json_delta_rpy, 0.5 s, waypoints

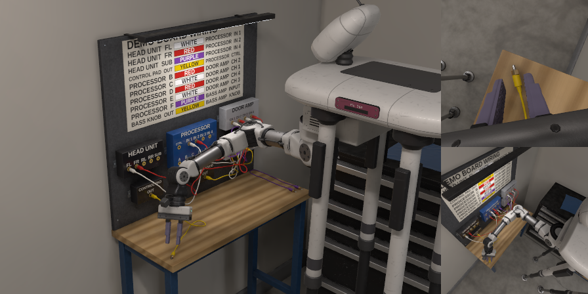R 566 360 61, -25 35 -90, 82 57 -1, 26. Camera -781 1483 1117, 65 -66 -38, -71 -71 0

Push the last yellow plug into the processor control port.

{"arm": {"position": {"x": 0.3, "y": 0.3, "z": -48.1}, "rotation": {"roll": -0.2, "pitch": -0.1, "yaw": 1.5}}}
